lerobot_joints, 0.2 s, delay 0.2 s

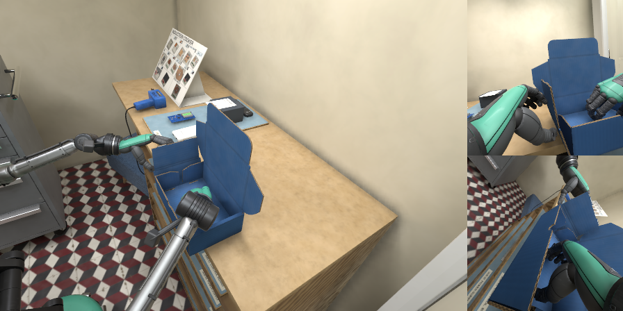R joints 48 26 -44 84 65 -62 -62, 575 -48 817, 36 1 -93, 4 100 3, 67, tips 12 7 124, 19 88 125, 4 89 125, -13 90 122, -27 90 109. L joints 2 15 -1 113 50 -31 -1, 547 147 881, 51 -58 -64, -82 -9 -57, 55, tips 15 -14 125, 20 -82 125, 4 -85 125, -13 -87 122, -27 -89 109. Torso joints 240. Base. Camera 393 -429 1366, 45 65 -61, 85 -52 7
{"right_j1.pos": 47.8, "right_j2.pos": 25.6, "right_j3.pos": -43.6, "right_j4.pos": 84.1, "right_j5.pos": 65.2, "right_j6.pos": -61.7, "right_j7.pos": -62.3, "right_grip.pos": 70, "right_thumb_x.pos": 11.6, "right_thumb_y.pos": 6.8, "right_thumb_z.pos": 124.3, "right_index_x.pos": 18.8, "right_index_y.pos": 87.9, "right_index_z.pos": 125.1, "right_middle_x.pos": 4.0, "right_middle_y.pos": 89.1, "right_middle_z.pos": 125.1, "right_ring_x.pos": -12.9, "right_ring_y.pos": 89.5, "right_ring_z.pos": 121.6, "right_little_x.pos": -27.1, "right_little_y.pos": 90.1, "right_little_z.pos": 108.9, "left_j1.pos": 1.6, "left_j2.pos": 14.8, "left_j3.pos": -1.4, "left_j4.pos": 113.0, "left_j5.pos": 49.5, "left_j6.pos": -31.1, "left_j7.pos": -1.4, "left_grip.pos": 57, "left_thumb_x.pos": 15.1, "left_thumb_y.pos": -13.8, "left_thumb_z.pos": 124.6, "left_index_x.pos": 20.3, "left_index_y.pos": -81.7, "left_index_z.pos": 125.2, "left_middle_x.pos": 4.2, "left_middle_y.pos": -85.5, "left_middle_z.pos": 125.1, "left_ring_x.pos": -12.8, "left_ring_y.pos": -86.7, "left_ring_z.pos": 121.8, "left_little_x.pos": -27.2, "left_little_y.pos": -88.8, "left_little_z.pos": 109.0, "t1.pos": 240.3, "forward.pos": 0.0, "left.pos": 0.0, "turn_left.pos": 0.0}

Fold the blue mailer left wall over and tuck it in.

{"right_j1.pos": 47.5, "right_j2.pos": 25.2, "right_j3.pos": -43.7, "right_j4.pos": 82.0, "right_j5.pos": 66.1, "right_j6.pos": -61.3, "right_j7.pos": -64.3, "right_grip.pos": 71, "right_thumb_x.pos": 14.8, "right_thumb_y.pos": 5.6, "right_thumb_z.pos": 124.7, "right_index_x.pos": 20.7, "right_index_y.pos": 88.6, "right_index_z.pos": 125.4, "right_middle_x.pos": 4.1, "right_middle_y.pos": 88.5, "right_middle_z.pos": 125.1, "right_ring_x.pos": -12.9, "right_ring_y.pos": 89.7, "right_ring_z.pos": 121.6, "right_little_x.pos": -27.5, "right_little_y.pos": 91.5, "right_little_z.pos": 108.3, "left_j1.pos": 11.2, "left_j2.pos": 23.4, "left_j3.pos": -8.2, "left_j4.pos": 108.8, "left_j5.pos": 58.4, "left_j6.pos": -38.1, "left_j7.pos": -11.7, "left_grip.pos": 68, "left_thumb_x.pos": 15.1, "left_thumb_y.pos": -7.2, "left_thumb_z.pos": 124.5, "left_index_x.pos": 21.3, "left_index_y.pos": -88.7, "left_index_z.pos": 125.2, "left_middle_x.pos": 4.1, "left_middle_y.pos": -86.2, "left_middle_z.pos": 125.1, "left_ring_x.pos": -12.8, "left_ring_y.pos": -87.1, "left_ring_z.pos": 121.8, "left_little_x.pos": -27.4, "left_little_y.pos": -88.9, "left_little_z.pos": 109.0, "t1.pos": 239.8, "forward.pos": -0.1, "left.pos": 0.0, "turn_left.pos": 0.0}
